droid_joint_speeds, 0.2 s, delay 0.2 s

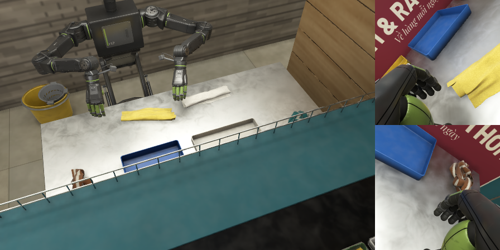R joints 97 38 -79 90 -113 90 -119, 577 -187 1040, -9 2 -100, 98 -20 -9, 57, tips 14 11 124, 21 83 125, 4 83 125, -13 83 122, -28 86 109. L joints 74 57 -67 108 -115 61 -152, 540 201 961, 12 -5 -99, -90 42 -13, 56, tips 15 -11 125, 21 -83 125, 4 -83 125, -13 -83 122, -28 -85 109. Torso joints 376. Base. Camera 1706 -130 2164, -61 20 -77, 34 94 -2

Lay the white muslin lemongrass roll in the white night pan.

[0.01, -0.05, -0.01, -0.02, -0.01, 0.02, 0.02, 0.40, 0.000, 0.000, 0.000, 0.000, 0.000, 0.000, 0.000, 0.000, 0.000, 0.000, 0.000, 0.000, 0.000, 0.000, 0.000, -0.02, 0.03, 0.01, -0.02, 0.03, -0.04, -0.04, 0.41, 0.000, 0.000, 0.000, 0.000, 0.000, 0.000, 0.000, 0.000, 0.000, 0.000, 0.000, 0.000, 0.000, 0.000, 0.000, 0.000, 0.005, 0.131, 0.00]
